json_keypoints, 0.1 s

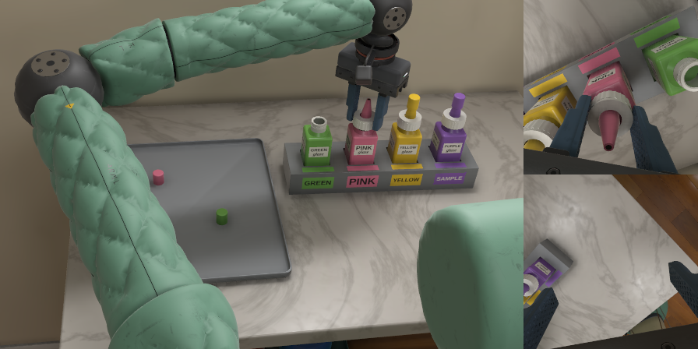R 760 -237 281, 0 0 -100, -34 -94 0, 110. L 752 106 132, 0 0 -100, 46 89 0, 39. Camera -261 214 829, 77 5 -64, 10 -99 4
{"right": {"points": [759.9, -236.8, 401.0, 782.2, -176.0, 280.9, 737.6, -298.1, 281.2]}, "left": {"points": [752.4, 105.8, 252.3, 765.7, 131.9, 132.2, 738.5, 79.5, 132.3]}}

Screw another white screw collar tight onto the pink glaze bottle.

{"right": {"points": [759.9, -236.5, 401.2, 782.3, -175.9, 281.0, 737.6, -298.0, 281.5]}, "left": {"points": [752.7, 105.8, 251.9, 769.3, 138.6, 131.8, 735.3, 72.9, 131.9]}}
